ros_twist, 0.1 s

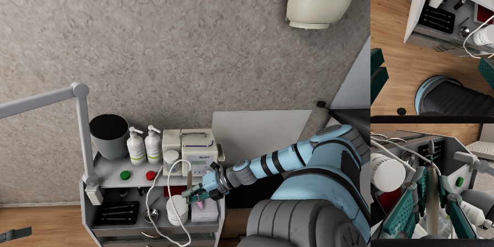R 323 -344 844, 60 47 -65, 46 46 76, 16. L 541 104 931, 24 -53 -81, -53 -78 35, 120. Camera 79 -65 1443, 55 -59 -59, -73 -68 0

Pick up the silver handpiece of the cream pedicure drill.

right_twist: {linear: {x: 0.054, y: 0.097, z: 0.130}, angular: {x: 1.16, y: 0.08, z: -0.08}}
right_gripper: {position: 0.000}
left_twist: {linear: {x: -0.006, y: -0.087, z: 0.019}, angular: {x: -0.37, y: -0.42, z: -0.39}}
left_gripper: {position: 0.120}
